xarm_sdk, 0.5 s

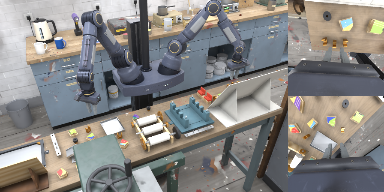R 327 -472 140, 0 1 -100, -71 -71 0, 26. L 299 527 81, 0 0 -100, -1 -100 0, 26. Base. Camera 1437 -579 964, -77 29 -57, 38 92 -5
right.set_servo_cartesian([326.9, -472.0, 140.2, -179.9, 0.3, -45.0])
right.set_gripper_position(200)
left.set_servo_cartesian([298.7, 526.7, 80.6, 179.7, 0.2, -0.7])
left.set_gripper_position(201)
base.move(0.0, 0.0, 0.0)

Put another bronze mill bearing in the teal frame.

right.set_servo_cartesian([320.8, -518.9, 71.7, -180.0, 0.0, -52.8])
left.set_servo_cartesian([296.0, 530.2, 72.1, 180.0, 0.2, -0.7])
base.move(0.1, 0.1, 0.0)
